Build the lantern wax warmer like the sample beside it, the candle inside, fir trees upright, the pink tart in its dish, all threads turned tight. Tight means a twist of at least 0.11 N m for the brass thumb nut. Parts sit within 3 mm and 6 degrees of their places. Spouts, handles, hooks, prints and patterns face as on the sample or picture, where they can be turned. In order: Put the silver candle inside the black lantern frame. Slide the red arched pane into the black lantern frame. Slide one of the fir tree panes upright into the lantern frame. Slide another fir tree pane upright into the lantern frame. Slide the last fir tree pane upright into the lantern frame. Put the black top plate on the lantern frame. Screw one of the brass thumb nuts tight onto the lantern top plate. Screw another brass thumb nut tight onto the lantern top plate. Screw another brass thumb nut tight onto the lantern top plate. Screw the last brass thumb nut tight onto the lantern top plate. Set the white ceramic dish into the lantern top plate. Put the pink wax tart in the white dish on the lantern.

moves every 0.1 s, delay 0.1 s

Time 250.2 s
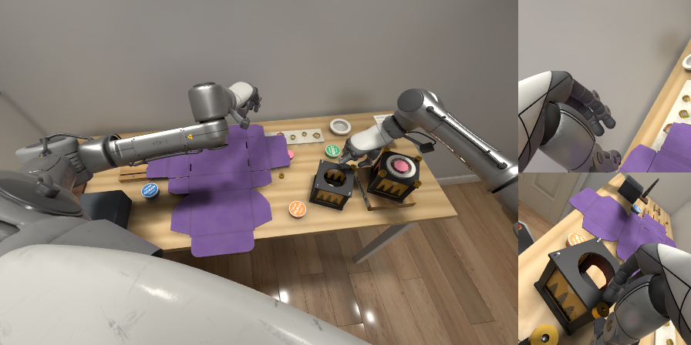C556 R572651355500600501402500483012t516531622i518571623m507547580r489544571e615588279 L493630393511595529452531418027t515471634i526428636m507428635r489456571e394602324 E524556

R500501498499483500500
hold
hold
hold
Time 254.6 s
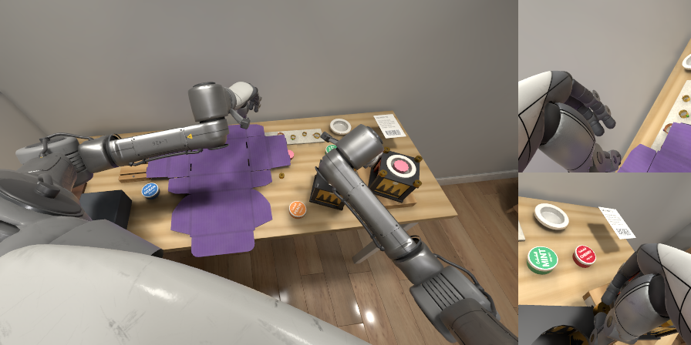C556 R572652355501600500575499566005t517536622i518566624m507549567r489546560e587627260 L493630393511595529452531418027t515471634i526428636m507428635r489456571e394602324 E524556

R501497499500477500500t500499500i500500499
R501496499500462500500i500500499e540487486
R501497499500452501500t499496500i499503500e550480485
R501498499500448501500t500497500i500504500
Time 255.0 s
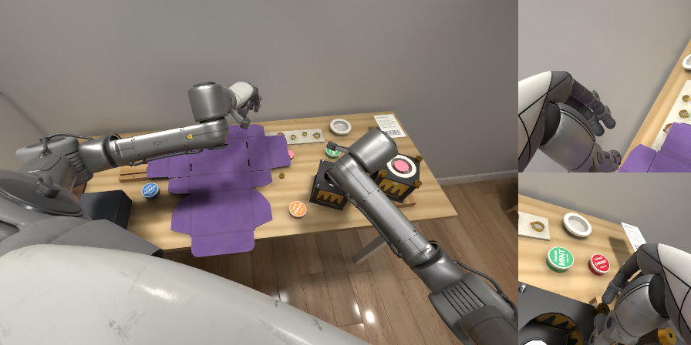C556 R572651355501600500548500588007t517535622i518567623m507549567r489546560e597624256 L493630393511595529452531418027t515471634i526428636m507428635r489456571e394602324 E524556

R501498499500448501500i500503500
R501497500500448502500t500499500i500501500m500499505r500499504
R501498500500448502500t500499500m500499506r500499506
R501498500500448502500m500500506r500499507
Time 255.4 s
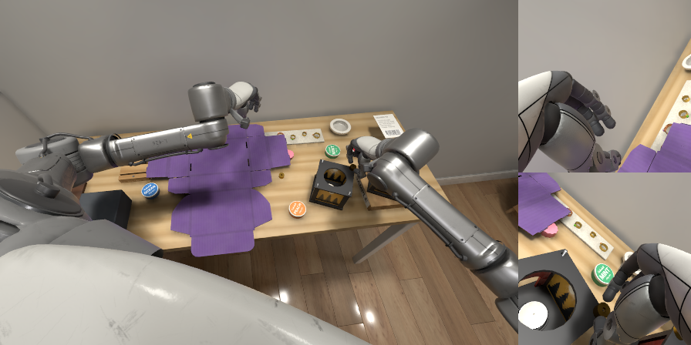C556 R572651355502600499472501596011t517532622i518570623m507548568r489546561e617611253 L493630393511595529452531418027t515471634i526428636m507428635r489456571e394602324 E524556

R502497500500448502500m500500507r500499506
R501497500500448501500m500500506r500499505e499465536
R500497500499449501500m500499505
R499496499499448501500m500500502
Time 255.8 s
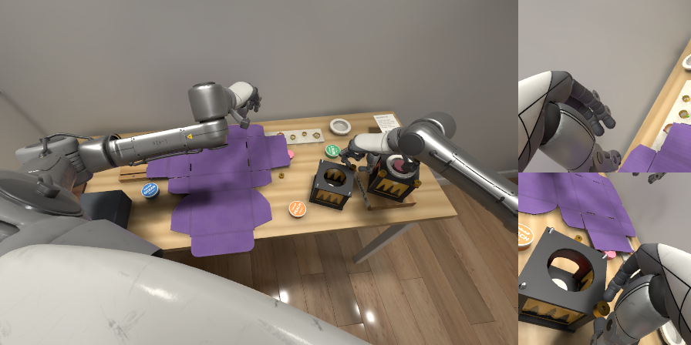C556 R572651355502600500412502548012t517531622i518570623m507547577r489544569e625593264 L493630393511595529452531418027t515471634i526428636m507428635r489456571e394602324 E524556

R499497499499448501500m500500501
R499498499499448501500m500500501
R499499499499453500500
R499501499499462500500
